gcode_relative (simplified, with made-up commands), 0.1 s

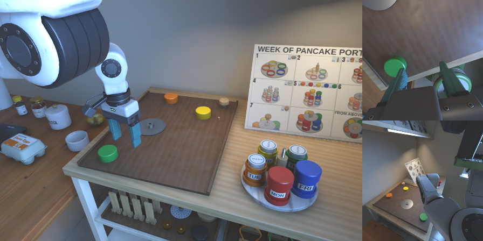R 549 79 102, 0 0 -100, -21 -98 0, 66. Base. Camera 51 -287 531, 79 31 -54, 33 -94 -5

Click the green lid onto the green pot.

G91 G1 X0.3 Y18.6 Z-10.0 A0.1 B-0.1 C1.3 S65.9
